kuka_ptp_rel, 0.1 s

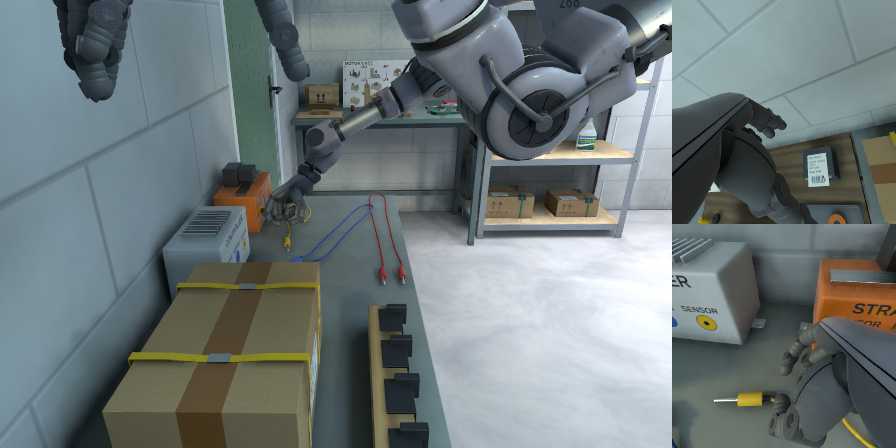R joints -14 50 70 94 -30 1, 368 -573 31, 20 53 -82, 84 -52 -14, 10, tips 15 29 108, 22 64 109, 5 44 74, -11 40 67, -27 38 60. L joints 51 -20 97 -21 -110 -2, 603 155 474, 0 0 -100, -100 0 0, 96, tips 15 12 123, 26 -105 124, 5 -106 125, -16 -106 122, -40 -102 103. Torso joints 583. Base. Camera 640 465 498, -34 -85 -40, -93 38 -2

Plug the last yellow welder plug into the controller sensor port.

R: PTP_REL {A1 -0.08, A2 -0.32, A3 0.30, A4 -0.67, A5 0.18, A6 0.46}
R: GRIP(10.1)
